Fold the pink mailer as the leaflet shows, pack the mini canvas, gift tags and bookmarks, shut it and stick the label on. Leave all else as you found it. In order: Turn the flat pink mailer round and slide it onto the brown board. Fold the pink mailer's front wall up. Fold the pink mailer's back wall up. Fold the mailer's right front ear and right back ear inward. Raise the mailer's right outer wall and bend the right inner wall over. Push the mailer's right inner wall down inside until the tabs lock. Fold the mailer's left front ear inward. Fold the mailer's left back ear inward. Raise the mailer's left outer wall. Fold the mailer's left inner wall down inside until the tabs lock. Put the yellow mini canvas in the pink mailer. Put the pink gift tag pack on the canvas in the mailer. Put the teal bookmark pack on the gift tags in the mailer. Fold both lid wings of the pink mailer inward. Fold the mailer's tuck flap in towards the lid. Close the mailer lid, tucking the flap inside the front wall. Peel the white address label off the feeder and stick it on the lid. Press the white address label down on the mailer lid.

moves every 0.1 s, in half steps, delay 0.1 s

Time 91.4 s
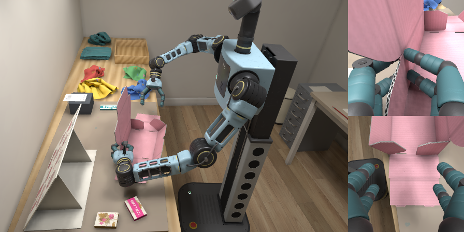C535 R489687550495573432400500507088t519448631i519552631m481551631r481448631e547631634 L460704478477522595597514520000t519503624i519491629m481495627r481507626e543670439

hold
hold
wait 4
R495504497
hold
hold
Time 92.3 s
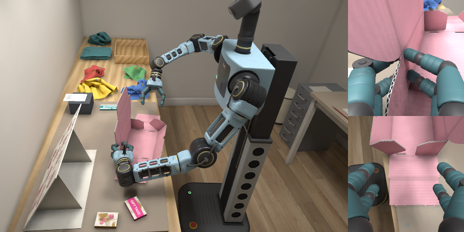C535 R489688551495570428400500508088t519448631i519552631m481551631r481448631e550631635 L460704478477522595597514520000t519503624i519491629m481495627r481508626e543670439

R495502497
hold
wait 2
R509506474518502505500
R523510450538504510500
R532510430552508514500
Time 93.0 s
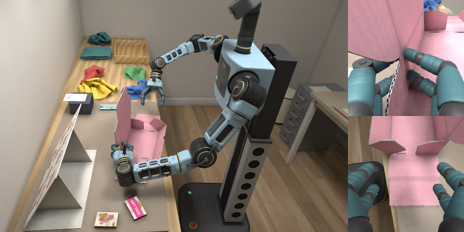C535 R490689550494573432400498508088t519448631i519552631m481551631r481448631e550631635 L460704478477522595597514520000t519503624i519491629m481495627r481507626e543670439

R532508424557510517500
R530508425559510518500
R528508425559512518500e401540419
R528510425560512520500
R528510423558512520500
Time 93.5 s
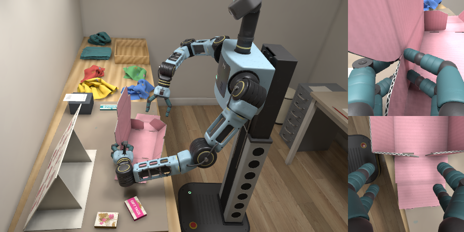C535 R498691535482593467402484510088t519448631i519552631m481552631r481448631e537636626 L460704478477522595597514520000t519503624i519491629m481495627r481508626e543670439

R525516422555510517500
R519524422548510515500
R500538423534506511500
R479546429
R456530450
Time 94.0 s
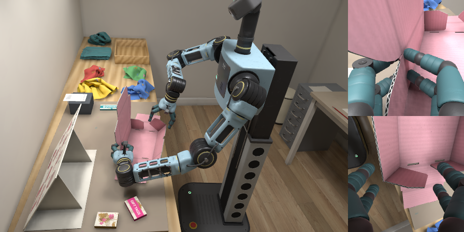C535 R500697519469595502405469508088t519448631i519552631m481552631r481448631e517646594 L460704478477522595597514520000t519503624i519491629m481495627r481508626e544670439

R440506474e485490469
R435488492e487480491
R438482502e489478499
R455488503
R476492505r500501500
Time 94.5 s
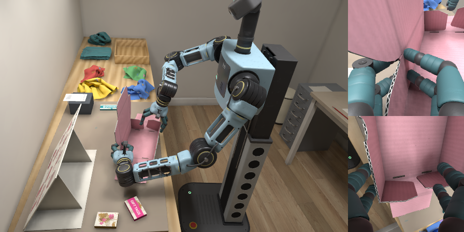C535 R490696516469595503405469508089t518447631i519552631m481552631r481447631e515643590 L460704478477522595597514520000t519503624i519491629m481495627r481508626e543670439

R506488521500500492500
R529480543497500482500
R527472565490500474500t500501501
R515468579481498470500
R501472581465496475500
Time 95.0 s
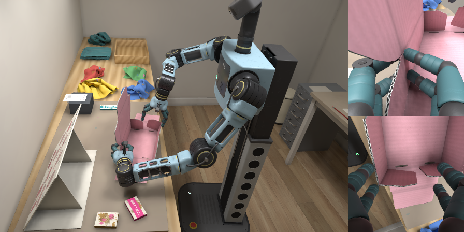C535 R493692524480598498402481508088t518448631i519552631m481552631r481448631e518642600 L460704478477522595597514520000t519503624i519491629m481495627r481508626e543670439

R491482578451494481500
R488490574442494488500t500500499
R486494575438496493500
R485496575436496496500
R482496574436496496500
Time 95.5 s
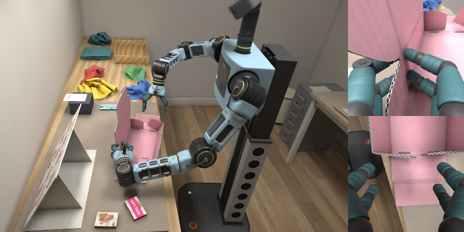C535 R492689538491593464401494509088t518448631i519552631m481552631r481448631e532639621 L460704478477522595597514520000t519503624i519491629m481495627r481508626e543670439

R480498575436498496500
R481498570438498495500
R482498551456500498500
hold
R492500509490500501500
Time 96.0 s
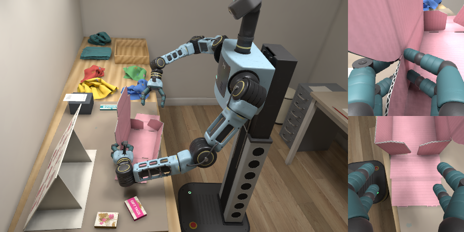C535 R489688551494571430400500508088t518448631i519552631m481552631r481448631e550633635 L460704478477522595597514520000t519503624i519491629m481495627r481507626e543670439

hold
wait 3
Rt500499500i500501500m500501500r500499500
Rt500496501i500504501m500505501r500496501
Rt500491501i500509501m500510501r500491501
Rt500488500i500512500m500512500r500488500
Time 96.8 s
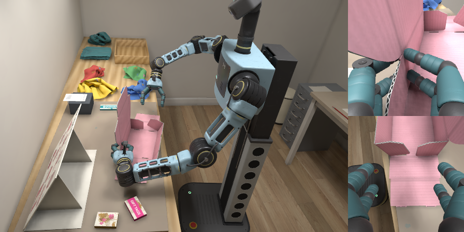C535 R489688551494569428400500508096t518444631i519556632m481556632r481444632e551633635 L460704478477522595597514520000t519503624i519491629m481495627r481507626e543670439

Rt500490499i500510499m500510499r500490499
hold
Rt500498500r500497500
hold
Ri500501500
R495504506t500504501i500496501m500496501r500505501
R494508516502500499500t500513504i500482505m500482505r500519505
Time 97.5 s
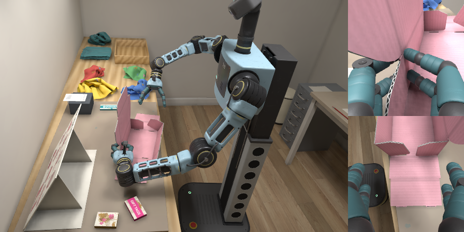C535 R489688551494569428400500508112t518434631i519565631m481565631r481434631e551633635 L460704478477522595597514520000t519503624i519491629m481495627r481507626e543670439

R491512528504500499500t500505500i500495500m500495500r500505500
R491512534t500502499i500498499m500498499
R490512536504500499500t500502498i500501498m500502498r500499498 L501518502503500497500
R490514538504500499500t500508502i500487502m500487502r500513502 L500512500508500498500
R490514538504500499500t500503499i500498499m500498499r500501499 L501508498510500497500
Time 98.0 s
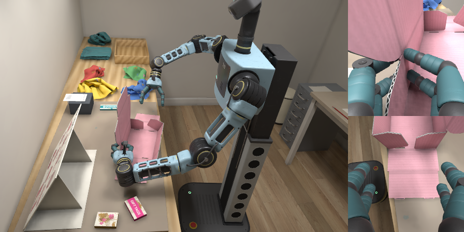C535 R488690558494571429400500508099t518443632i519558632m481558632r481442632e553632636 L460704478477522595597514520000t519503624i519491629m481495627r481507626e543670439

R490514538504500499500t500503499i500493499m500492499r500508499 L501504496512500499500
R490512536504500501500t500507499i500495498m500495498r500504498 L501498496514500498500
R494512535504500501500t500510500i500492499m500492499r500507499 L501494496516500499500
R495514533506500500500t500511494i500491493m500490492r500509494 L500490494516500499500
R496516528t500507495i500493497m500493497r500507497 L502486493516500499500
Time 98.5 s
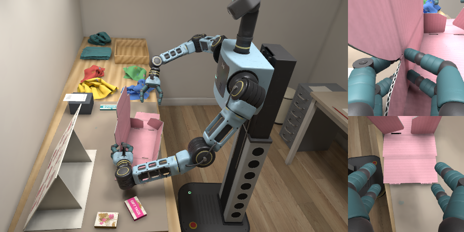C535 R486693566495572431400500508077t518454631i519546631m481546631r481453632e554631637 L459703477477515596597511521000t519504625i519492629m481495627r481507626e542669439

R499520523504500499500t500512500i500482499m500481498r500519499 L502484493516500499500
R499528517t500503495i500495491m500495491r500505491 L503484495516502499500
R498538509502500499500t500512485i500489484m500489484r500512483e488512493 L503486497
R499548498t500506495i500496500m500496500r500505500 L503490497508500500500
R499554488t500497498i500503497m500503497r500497497 L502494499
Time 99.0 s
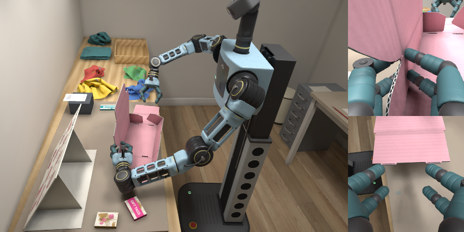C535 R485698570495574433400500508048t519468620i519532620m481531619r481468620e553632636 L459701476478506597597508522000t519504625i519492629m481495627r481507626e541669439

R499558484t500502494i500495491m500498494r500505491
R501550483t500506489m500495488 L502498499502500501500
hold
R503514495t500506497i500492497m500490495r500508497
Rt500501499i500499498m500499498r500501498
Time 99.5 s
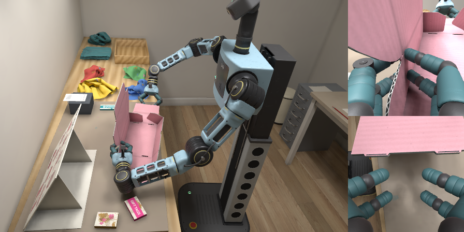C535 R484708567495574433400500508038t519473611i519527612m481527612r481473612e551637634 L459700476478506597597508522000t519504625i519492629m481495627r481507626e541669439

Rt500505498i500493497m500493497r500507497
Rt500510493i500487491m500487492r500513491
Rt500499500i500502500m500502500r500498500
hold
R504498499t500493503
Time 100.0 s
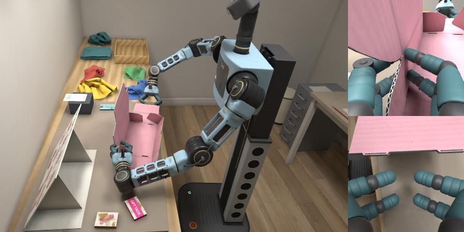C535 R485708567495574433400500508023t519479608i519518607m481518608r481482607e551637634 L459700476478506597597508522000t519504625i519492629m481495627r481507626e540669439

R506496500
Rr500498500
Ri500501500
hold
hold
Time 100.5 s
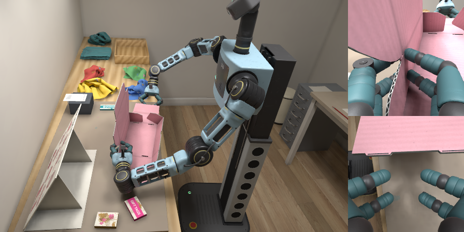C535 R485708567495574433400500508035t519474610i519525610m481525610r481475610e551636634 L459700476478506597597508522000t519504625i519492629m481495627r481507626e540669439

R493498475
R486498452500498500500 L504500501501500502500
R487500448499496502500 L503506503494500502500
R493500460495494506500 L504514505486500502500
R498500471494494508500 L504520507480500502500
R501500477494492508500 L505522509476500503500
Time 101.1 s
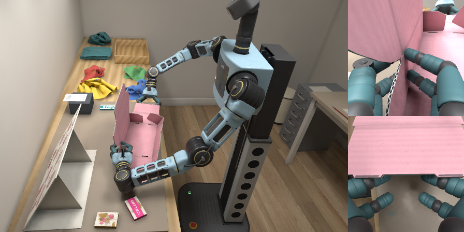C535 R483708560496574432400499506035t519474610i519526610m481525610r481475610e548639632 L459701476478509597597509521000t519504625i519492629m481495627r481507626e541669439

R502500479494492508500 L505526509474500503500
R502500479492490509500 L502526508476500503500
R502496472490484517500 L504522505484500503500
R501492466487476527500
R497488461484470538500
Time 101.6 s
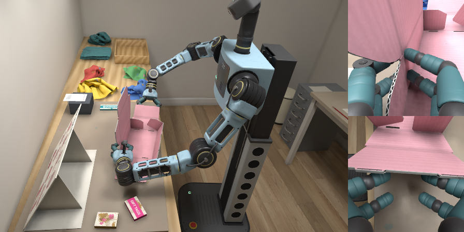C535 R484708556496569428400493499036t519474610i519526610m481525610r481475610e548642630 L459704478477524594597514519000t519504625i519492629m481495627r481507626e544670439

R496484457481466543500 L502520499498500499500
R495484456481464547500
R495484456483462549500
R494486458490462551500
R493488460495464554500e492514486
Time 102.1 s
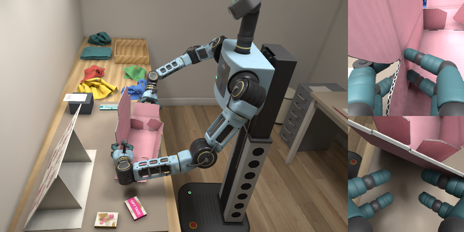C535 R483704547495557418412459477036t519474610i519526610m481525610r481475610e548648627 L459704478477525594597515519000t519503624i519492629m481495627r481507626e544671438

R493490460497464555500
R493490462499464554500
R493490460503464553500
R493490460505464553500
R492488459511464551500
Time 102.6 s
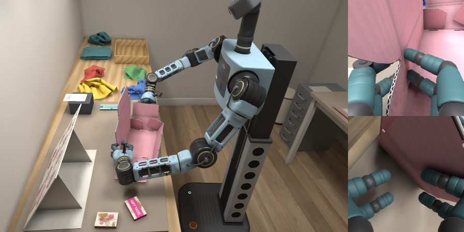C535 R482702539496554416442430458035t519474610i519525610m481525610r481475610e546651624 L459704478477525594597515519000t519503624i519492629m481495627r481507626e544670438

R493488456517464549500
R495486456522464548500
R493486456524468545500
R495490468518476532500i500501501
hold
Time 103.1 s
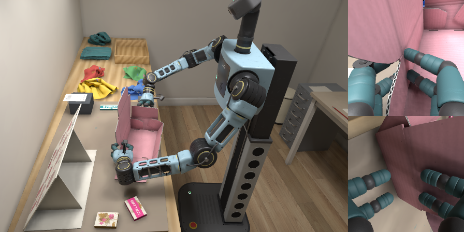C535 R481699531496562422482423439035t519474610i519525610m481525610r481475610e541651620 L459704478477525594597515519000t519503624i519492629m481495627r481507626e544670439

Ri500502501
hold
hold
R498500471508496506500
R496500451518490511500
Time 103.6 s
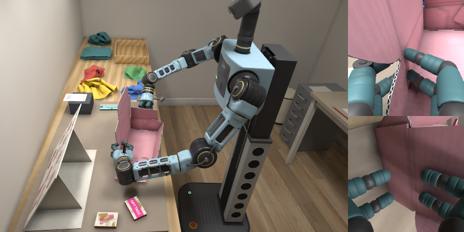C535 R481699530496564423488424437035t519474610i519525610m481525610r481475610e540650620 L459704478477525594597515519000t519503624i519492629m481495627r481507626e544670438

R497504449534490509500i500503501
R497508461547494503500
R497512476556498498500i500504502m500504502
R498512486556500498500m500505503e439476455
R500512492543500498500m500505503
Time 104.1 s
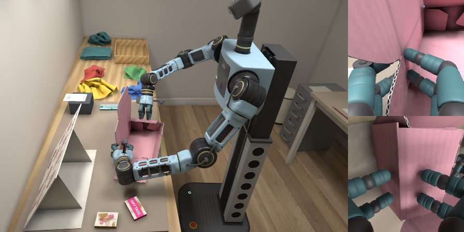C535 R481700523497582442494442419035t519474610i519525609m481523608r481475610e530648612 L459704478477525594597515519000t519503624i519492629m481495627r481507626e544670439

R503512495t500499502i500506504m500507505r500498502
R510508499498500499500m500508506
R515506502473500500500t500498502i500508506m500510507r500497502
R520504505455500503500i500508506m500510506
R520500505447500503500t500496503i500510506m500512507r500496503
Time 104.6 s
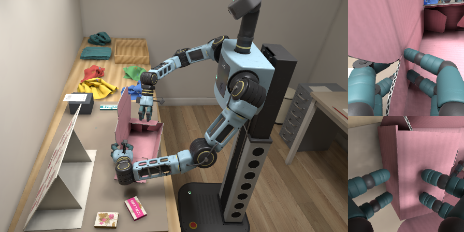C535 R482700523496585448494448415038t519473612i519527611m481527611r481473612e529647613 L459704478478525594597515519000t519503624i519492629m481495627r481507626e544670439

R519496507445500504500i500506504
R517494508443500504500t500493505i500505503m500513506r500493505
R517494508443500504500i500502501m500511504
R519494507443502504500m500509503
R531498507449502504500m500505501
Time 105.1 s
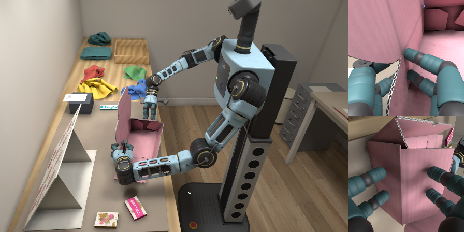C535 R487698524496559420496419441053t519466617i519535618m481539620r481467616e542651621 L459704478477525594597515519000t519503624i519492629m481495627r481507626e544670438

R545504505457504504500m500502500r500499501
R556508500470512503500m500500499
R557508496478522502500m500499498
R550508492486536502500m500498498
R536508487492546502500m500498497e557492523
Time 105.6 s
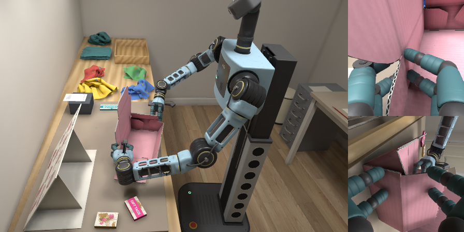C535 R497698525487533407495406467054t519465618i519535618m481540620r481465618e559656625 L459704478478525594597515519000t519503624i519492629m481495627r481507626e544670439

R521506486496552501500m500498497
R508502485500552500500m500498498
R503500489499540498500m500499498
hold
hold
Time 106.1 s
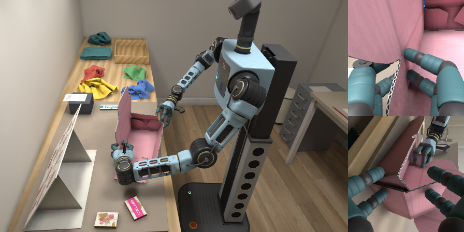C535 R500699523457531415486405472054t519465618i519535618m481535618r481464618e562653628 L459704478477525594597515519000t519503624i519492629m481495627r481507626e544670438

hold
hold
Rm500502500
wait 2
Re513510494
R497500497m500503500
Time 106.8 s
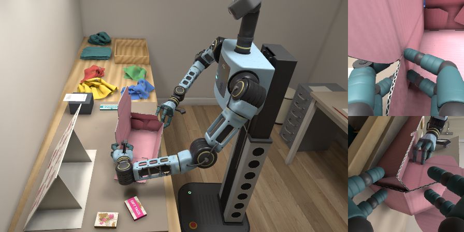C535 R500699523456531416485405473054t519465618i519535618m481534617r481464618e562652629 L459704478477525594597515519000t519503624i519492629m481495627r481507626e544670438

R498498492498500501500e535528485
R497494488498504501500r500501499e555544474
R490492488502508499500m500502500e573558458
R472486491513508494500m500501500e569566442
R458486493525506486500
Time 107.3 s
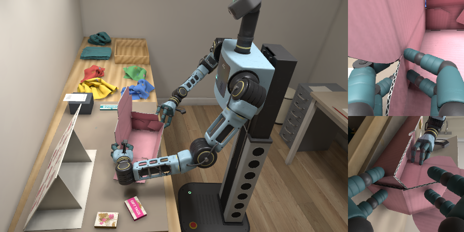C535 R500697521455532417484405472054t519465618i519535618m481535617r481465617e572661623 L459704478477525594597515519000t519503624i519492629m481494628r481507626e544670438

R458492493539506478500
R466500491547504474500
R476508490552504470500m500501501
R482510487554502470500
R483512486553502468500r500499501
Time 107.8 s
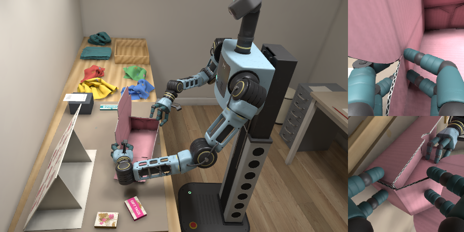C535 R495697520461563433469422445052t519465618i519533617m481535617r481466617e569671610 L459704478477525594597515520000t519503624i519491629m481494628r481507626e544670439

R485512484553500468500t500502499i500501500m500499500r500501500
R487514483553498468500i500503500
R487516483555498467500m500499500
R487518485555498467500i500508501r500501499
R487520485555498467500i500512503m500501501r500502499
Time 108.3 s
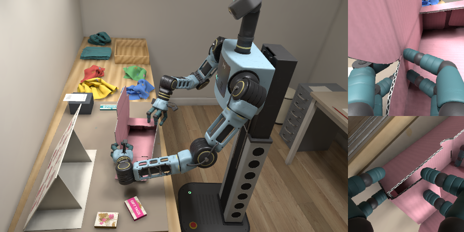C535 R494700519477590462456456422042t519466617i519524614m481532616r481465617e551673597 L459704478477525594597515520000t519503624i519491629m481494628r481507626e544670439

R488520487554498465500i500515504
R488518487549498469500i500518505
R488512489535500477500i500520505m500502501
Ri500503501r500504498
Ri500498499r500505497
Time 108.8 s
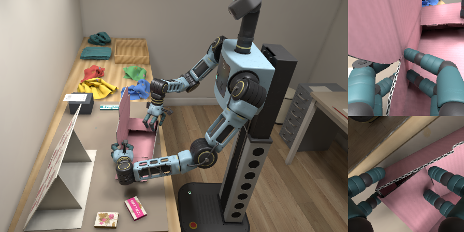C535 R493703518493599489452487413054t519466617i519537618m481533616r481463619e538671585 L460704478477525594597515520000t519503624i519491628m481494628r481507626e544671439

Rr500506496
hold
Ri500499499r500507496
Rr500507495
R496500495496496501500
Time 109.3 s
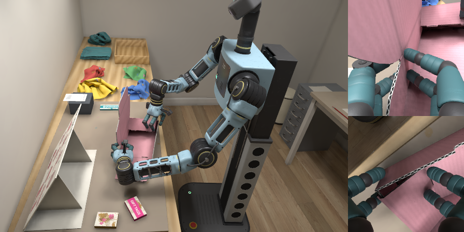C535 R493703518495599491451489413051t519466617i519534617m481534617r481464618e537670583 L459704478477525594597515520000t519503624i519491628m481494628r481507626e544670438

R498496499482496509500m500501501r500507495
R498492501467494516500m500501501r500507495
R497488505457494523500r500507495
R500486506457490523500r500507495 L502520501
R508486506464480519500
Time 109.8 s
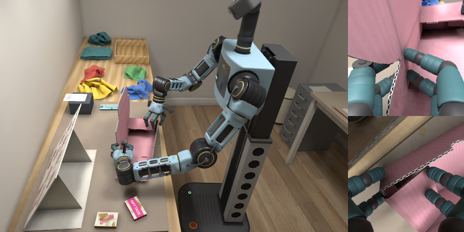C535 R493702519486595473455470416051t519466617i519534617m481535618r481467616e543672590 L459704478477525594597515520000t519503624i519491629m481494628r481507626e544670439

R516488506474468512500t500501500i500498500m500498500r500504498
R520494505488458503500t500501499i500498499m500497498r500500501
R521498506500452500500t500502499m500497498
R519500507506448498500t500501499r500498502
R517502508508450498500m500498498r500498501
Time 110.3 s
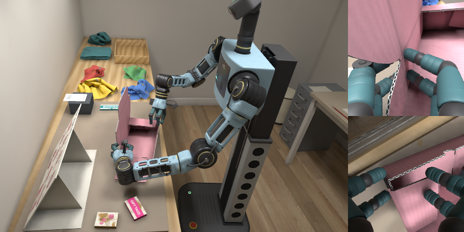C535 R497700520491590458482457412048t519468616i519532616m481533616r481469615e547670601 L459704478477525594597515519000t519503624i519491628m481494628r481507626e544670438

R510502505506466498500
hold
R500502500
R498502499501498498500
R498502499
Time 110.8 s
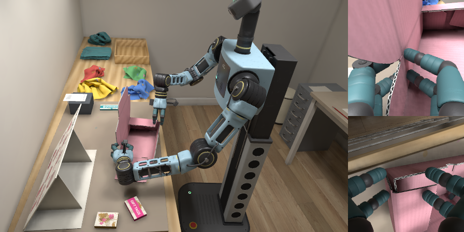C535 R499700521498591459495459409048t519468616i519532616m481531615r481468616e545669602 L459704478477525594597515519000t519503624i519491628m481494628r481507626e544670439

hold
Rm500501501
hold
R498504499504500499500t500502499m500499500r500501500
R500512500518500499500t500506498i500491497m500491497r500509497
R502522499533500499500t500511496i500483494m500483493r500517494
